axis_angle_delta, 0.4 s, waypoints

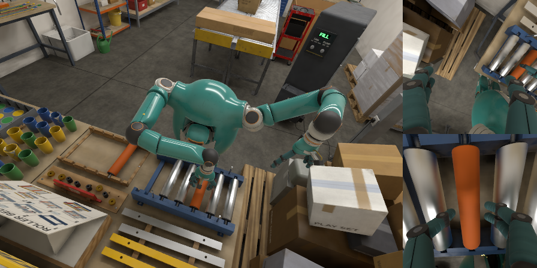R 345 102 91, 1 -1 -100, 0 -100 1, 53, tips 0 -35 145, 12 34 147, -12 34 147. L 253 418 337, 0 0 -100, 45 -89 0, 126, tips 0 75 145, 12 -74 147, -12 -74 147. Base. Camera 789 137 930, -67 -12 -73, -31 94 12

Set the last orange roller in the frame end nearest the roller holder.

right position: 0.4 -8.9 3.0; rotation: -0.85 0.52 -0.09 0.1; gripper: 5.1; thumb: 0.0 0.1 0.0; index: 0.0 -0.1 0.0; middle: 0.0 -0.1 0.0
left position: 0.0 0.0 0.0
base: 0.0 0.0 0.0
